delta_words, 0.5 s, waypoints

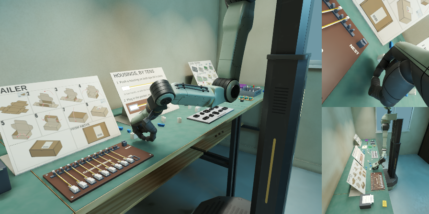R -63 362 807, 19 95 25, -79 0 61, 0, tips 22 46 129, 25 66 131, 8 53 76, -13 52 67. Base. Camera 1157, 0 26 96, 100 2 0

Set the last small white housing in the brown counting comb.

R down 13 away 1 tipaway 0 open 1t501506497i501494497m500500501r500500500 B499500500
